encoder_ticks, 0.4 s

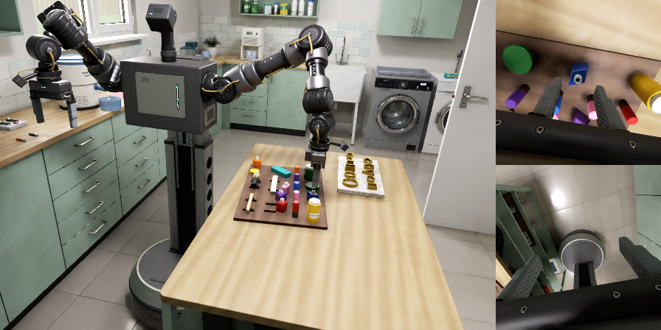R joints 132 -1 -127 67 -75 53 151, 585 -92 324, 0 0 -100, 0 -100 0, 110. L joints 4 124 -49 112 -39 18 19, 240 659 100, -1 0 -100, 99 11 -1, 46. Torso joints 728. Base. Camera 1441 754 665, -88 -25 -40, -29 96 3
3549,2033,602,2809,1200,2647,3768,110,2099,3458,1486,3321,1602,2249,2268,46,728,0,0,2048

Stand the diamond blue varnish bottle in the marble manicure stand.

3548,2031,601,2806,1199,2649,3767,110,2091,3432,1482,3315,1607,2227,2265,39,728,0,0,2048
